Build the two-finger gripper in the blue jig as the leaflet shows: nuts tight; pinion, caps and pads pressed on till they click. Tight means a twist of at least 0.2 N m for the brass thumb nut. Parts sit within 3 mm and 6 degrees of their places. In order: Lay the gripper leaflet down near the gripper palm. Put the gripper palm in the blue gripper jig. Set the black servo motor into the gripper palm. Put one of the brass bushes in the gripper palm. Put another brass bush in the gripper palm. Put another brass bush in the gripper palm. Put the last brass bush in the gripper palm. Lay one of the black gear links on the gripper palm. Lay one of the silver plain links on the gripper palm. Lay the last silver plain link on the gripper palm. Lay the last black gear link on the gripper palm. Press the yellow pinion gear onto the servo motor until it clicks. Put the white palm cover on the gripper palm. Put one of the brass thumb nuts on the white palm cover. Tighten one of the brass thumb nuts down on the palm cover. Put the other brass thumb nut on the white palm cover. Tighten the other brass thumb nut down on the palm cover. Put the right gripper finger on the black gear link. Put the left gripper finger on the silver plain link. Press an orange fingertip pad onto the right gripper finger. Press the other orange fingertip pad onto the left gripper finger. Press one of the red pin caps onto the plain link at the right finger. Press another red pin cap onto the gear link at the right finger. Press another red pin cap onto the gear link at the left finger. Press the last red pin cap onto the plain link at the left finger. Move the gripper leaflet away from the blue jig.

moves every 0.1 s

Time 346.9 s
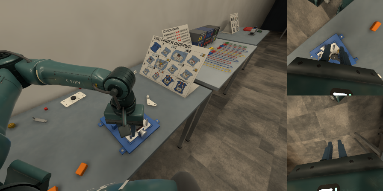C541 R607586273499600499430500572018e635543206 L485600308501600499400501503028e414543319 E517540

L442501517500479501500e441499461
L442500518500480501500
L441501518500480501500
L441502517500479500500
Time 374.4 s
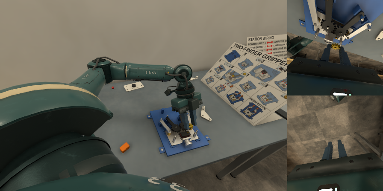C541 R616586216499600499474501597018e607544143 L550608319524587457588499548028e461559349 E546540

L502523495
L500513500
hold
hold
hold
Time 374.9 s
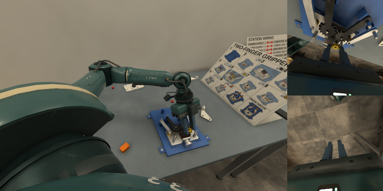C541 R616586216499600499474501597018e607544143 L550612318525587457587500550028e461562348 E546540

L500500500
L500501500
L500502501499500499500
L500504501
L500504501500500500500
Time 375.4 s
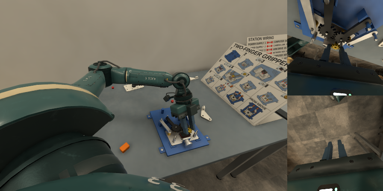C541 R616586216499600499474501597018e607544143 L550613318525586456587500550028e461563348 E546540

L501505500
L501505500
L500505500
L499505500
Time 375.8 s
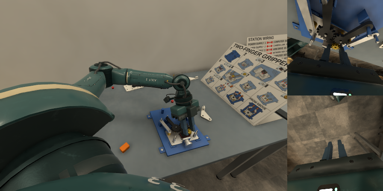C541 R616586216499600499474501597018e607544143 L550615318525586456587500549028e462563348 E546540

L499505500
L500507501
L500504501
L500503501
hold
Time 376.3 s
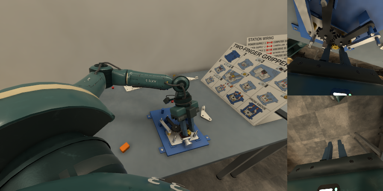C541 R616586216499600499474501597018e607544143 L550616318525586456587500549028e461564348 E546540

hold
L500502501
L500500500500500500515
L500500500500500500505
L500498500
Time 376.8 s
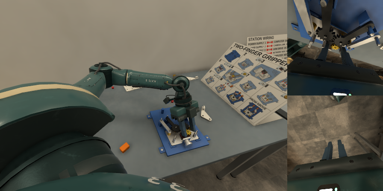C541 R616586216499600499474501597018e607544143 L550616318525586456587500549034e461564348 E546540

L500489500
L500478502
L496469508500498501500
L489466516501496503508e490480503
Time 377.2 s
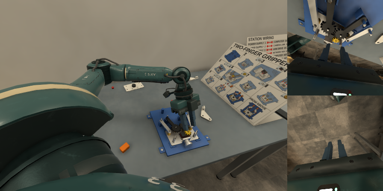C541 R616586216499600499474501597018e607544143 L549606321525587457586501551033e460561349 E546540

L479475531502492506500
L470487545503488509500
L465496552504486510500
L464500553504487510500
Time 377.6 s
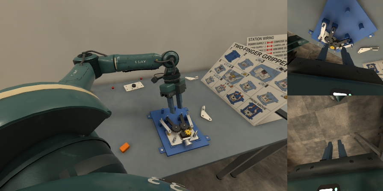C541 R616586216499600499474501597018e607544143 L536601339521591465575508566041e451554348 E546540

L463502554504486510500
L464501555505486509500
L465501553505486509500
L465501553505485509500
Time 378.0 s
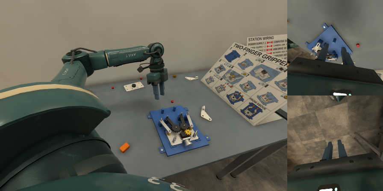C541 R616586216499600499474501597018e607544143 L520602363514596475558512581041e444551347 E546540

L464502553506485508500
L464501554506485508500
L464501554507485507500
L465501554507485507500
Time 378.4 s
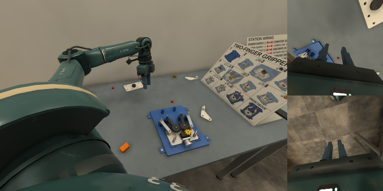C541 R616586216499600499474501597018e607544143 L504602386508599486537510592041e442550346 E546540

L464501554507485507500e505493502
L465501554507485506500e510495503
L466505553508485505500e513499504
L469513548507487505500
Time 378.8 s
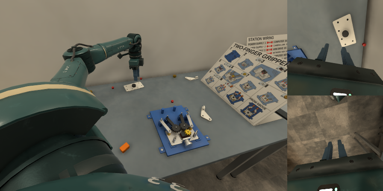C541 R616586216499600499474501597018e607544143 L489603409502600496515503599041e446548348 E546540

L478526534505491503500
L489536518503495502500
L496535508
L500527503
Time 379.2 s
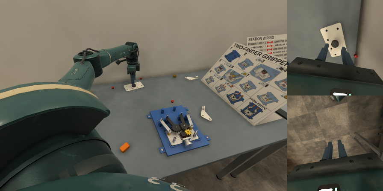C541 R616586216499600499474501597018e607544143 L484617416499600500508501600041e452553349 E546540

L500514501501500500500
hold
hold
L501500500
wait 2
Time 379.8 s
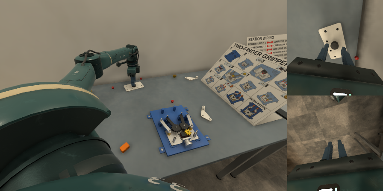C541 R616586216499600499474501597018e607544143 L484619416499600500508500600041e452554349 E546540

L501505499
L501510498
L501512499
L500511500
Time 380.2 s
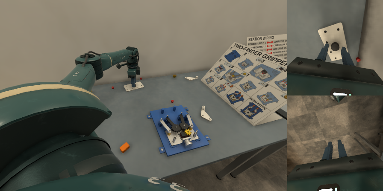C541 R616586216499600499474501597018e607544143 L484622415499600500508500600041e452555348 E546540

L500508500501500500500
L500504500501500500474
hold
hold
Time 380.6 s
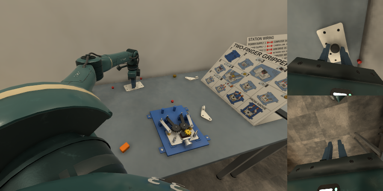C541 R616586216499600499474501597018e607544143 L484624415499600501509499600029e452556348 E546540

hold
hold
hold
L500498500
L500489500
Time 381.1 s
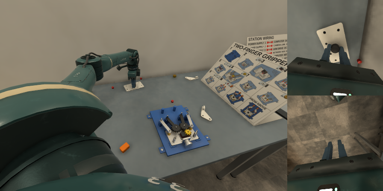C541 R616586216499600499474501597018e607544143 L484624415499600501509499600026e452556348 E546540

L500478500
L500462500
L500452498500502500500
L505454490500509500500
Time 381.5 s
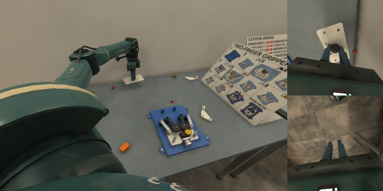C541 R616586216499600499474501597018e607544143 L484609415499600501510499600026e449551348 E546540

L512466481499519501500
L519481471499530501500
L524492462499538500500
L526498458500542499500
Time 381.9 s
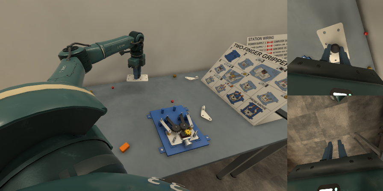C541 R616586216499600499474501597018e607544143 L493600401499600501555499584026e443548347 E546540

L526500457499543499500
L526501457499543500500
L527501457499543500500e497498499
L527500458499542500500e502496501
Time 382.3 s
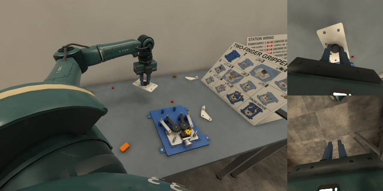C541 R616586216499600499474501597018e607544143 L503600385500600501591500541026e439548346 E546540

L526500459499542500500
L526500458500542500500
L526500457500542500500
L526500458499542500500
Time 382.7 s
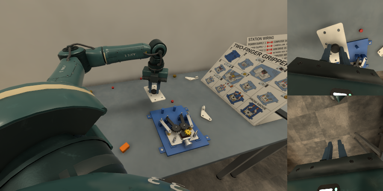C541 R616586216499600499474501597018e607544143 L516600365500600501596501472026e443548347 E546540

L526500459499542500500
L526500458499542499500
L526500458499542499500
L526500458500542500500
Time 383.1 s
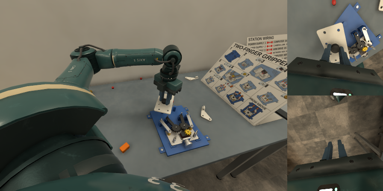C541 R616586216499600499474501597018e607544143 L526600349501600500567500426026e451549349 E546540

L526500459500542500500e531500504
L526500458499542500500e534499503
L526501459499541500500e535499502
L525505460500540500500
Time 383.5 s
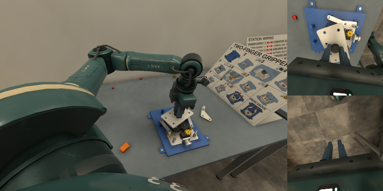C541 R616586216499600499474501597018e607544143 L539600329500600500503500400026e465549350 E546540

L522510465500535500500
L514516477500523500500
L506518489499511499500
L502511497499504499500
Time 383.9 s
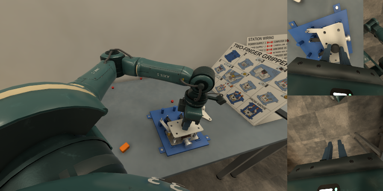C541 R616586216499600499474501597018e607544143 L544607320500600499474499404026e474552350 E546540

hold
L500500500
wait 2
L499501501
L499502501501499500500
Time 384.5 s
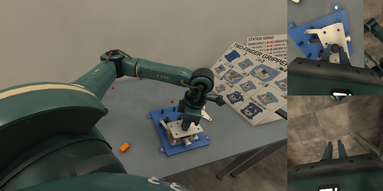C541 R616586216499600499474501597018e607544143 L544607320500600500473500404026e474553350 E546540

L499503500
L500505500
L500506500
L500505500
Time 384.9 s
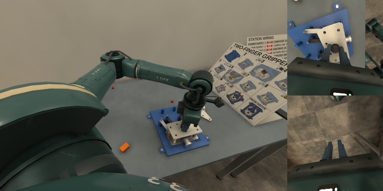C541 R616586216499600499474501597018e607544143 L544609321500600500474500403026e474553349 E546540

L500505500
L500506500
L500506500
L500505500
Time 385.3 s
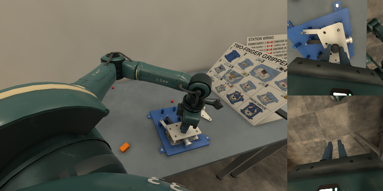C541 R616586216499600499474501597018e607544143 L543612321500600500474500403026e474555349 E546540

L500505500
L500505500
L500504500
hold
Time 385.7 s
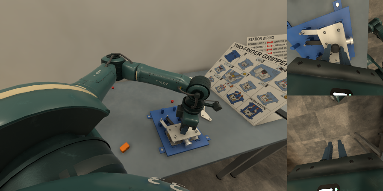C541 R616586216499600499474501597018e607544143 L544613321500600500474500403026e474556349 E546540

hold
hold
L500500500500499500515
L500500500500499500505
hold
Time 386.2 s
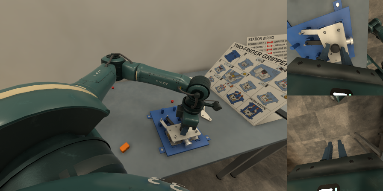C541 R616586216499600499474501597018e607544143 L543613321500600500475500403031e474556349 E546540

hold
L500498500
L499490501
L497481502501500500509
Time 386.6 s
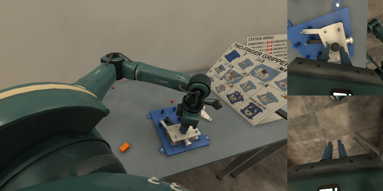C541 R616586216499600499474501597018e607544143 L543611321501600500475500403031e474555349 E546540

L487475508501498500500
L474474516500496500500
L461482524499493500500
L453493528499492500500
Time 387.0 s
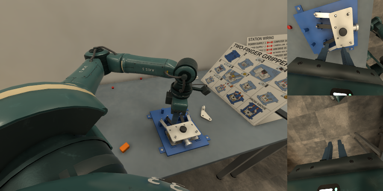C541 R616586216499600499474501597018e607544143 L531602329501600500482501402040e461550350 E546540

L449499530500491501500
L448500531500491501500
L449500531500491500500
L449500531500491500500
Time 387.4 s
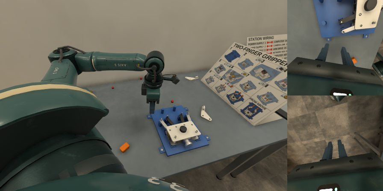C541 R616586216499600499474500597018e607544143 L509602342501600501495501400040e436548344 E546540

L449500530500492501500
L449500531500491501500
L450500530500491500500
L449500531500491500500
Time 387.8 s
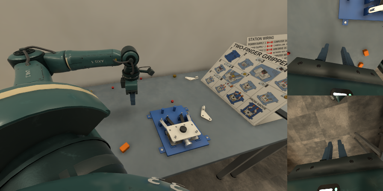C541 R616586216499600499474501597018e607544143 L486602355500600500509500400040e417545333 E546540

L449500531500491500500
L449501530500491501500e476497477
L448501531500491501500
L450500531501492500500
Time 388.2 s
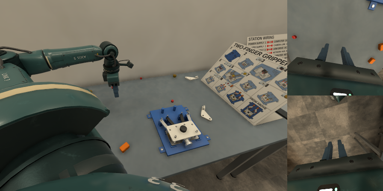C541 R616586216499600499474501597018e607544143 L464601368500600500522500402040e406543322 E546540

L449500530501492500500
L448500531500491501500
L449500531500491501500e496502496
L449500531500491500500
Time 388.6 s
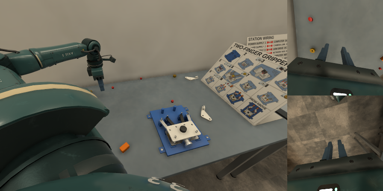C541 R616586216499600499474501597018e607544143 L442602381499600500534500406040e403542318 E546540

L450500531501491500500
L450501530501491501500
L453507529500492501500
L458515526500493500500
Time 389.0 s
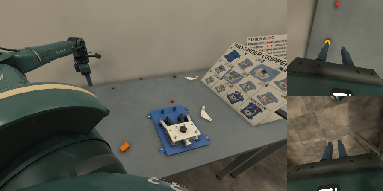C541 R616586216499600499474501597018e607544143 L420604394499600500546500411040e404543320 E546540

L472528518501495500500
L487537509501498501500
L496534503
L500524501
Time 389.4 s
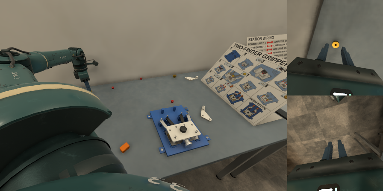C541 R616586216499600499474501597018e607544143 L414617397499600500548500412040e408544324 E546540

L500512500
hold
hold
L501500500
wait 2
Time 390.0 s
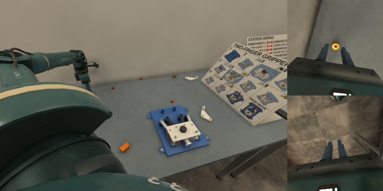C541 R616586216499600499474501597018e607544143 L414619397498600500548501412040e409544325 E546540

L501505499500501500500
L501510498500502500500
L501513498
L500512500
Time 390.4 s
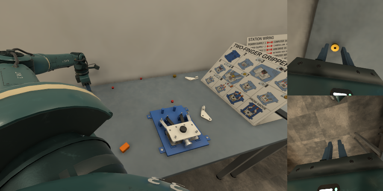C541 R616586216499600499474501597018e607544143 L415622397498600500547501412040e409544325 E546540

L500508500
L500503500500500500474
hold
hold
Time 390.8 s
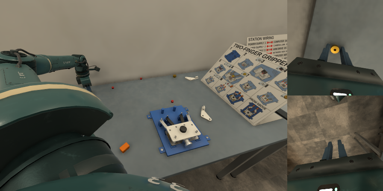C541 R616586216499600499474501597018e607544143 L415625397499600500547501412033e410545326 E546540

hold
hold
hold
L500499500
L500491500
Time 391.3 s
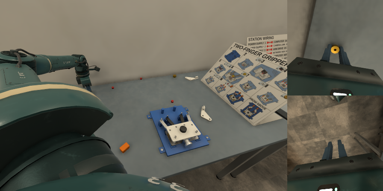C541 R616586216499600499474501597018e607544143 L415624397498600500547501412025e410545326 E546540

L500479500
L500463500
L502452499e491499492
L511455494e492500490
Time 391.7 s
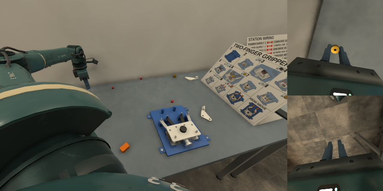C541 R616586216499600499474501597018e607544143 L415610397498600500547501412025e407543323 E546540

L524466488e492499489
L537481479e492498490
L548491473e493500491
L553497471
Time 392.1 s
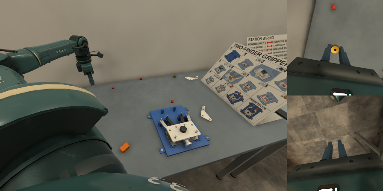C541 R616586216499600499474501597018e607544143 L430600389498600501547502412025e403543318 E546540

L553500470
L553501470499499499500
L554501470
L554500471
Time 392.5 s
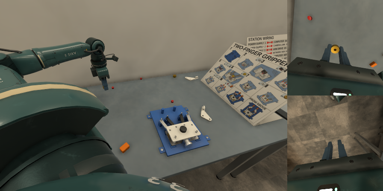C541 R616586216499600499474501597018e607544143 L453600376499600501548501412025e404543319 E546540

L554500470
L553500470
L552500471
L552501471
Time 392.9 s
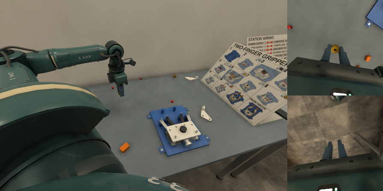C541 R616586216499600499474501597018e607544143 L475600363499600501548501412025e410544327 E546540

L553500470500499500500
L553500470
L554500470
L553500471e543504527
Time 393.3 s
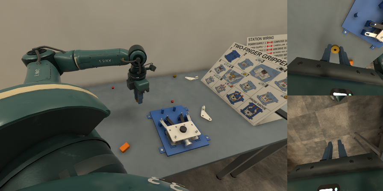C541 R616586216499600499474501597018e607544143 L498600351500600501549501413025e425547338 E546540

L552500471e548501525
L553499471
L552500471
L553500470
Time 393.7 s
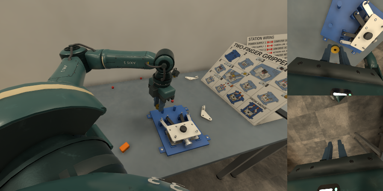C541 R616586216499600499474501597018e607544143 L521600338500600500549501413025e447548348 E546540

L553500470500499499500
L553499471
L552501471
L550506472
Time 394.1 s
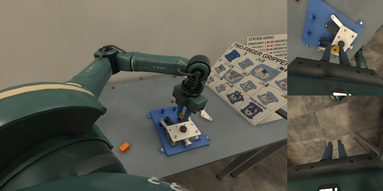C541 R616586216499600499474501597018e607544143 L544600325500600500549500413025e473550350 E546540

L543512475
L529516484
L513517493
L503511498
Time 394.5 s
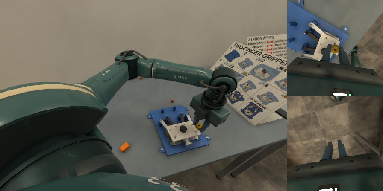C541 R616586216499600499474501597018e607544143 L557606318500600500549500413025e487553347 E546540

L500504500
hold
L500500501
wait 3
L499501501500500501500
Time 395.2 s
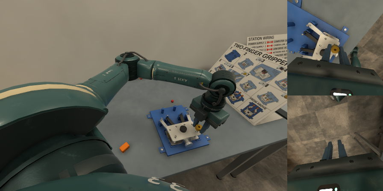C541 R616586216499600499474501597018e607544143 L557607318501600500549500413025e487553347 E546540

L499503501
L500505500
L500505500
L500505500
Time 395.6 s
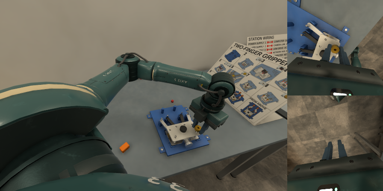C541 R616586216499600499474501597018e607544143 L557609318500600500549500413025e488554347 E546540

L500505500
L500505500
L500504500
L500503500
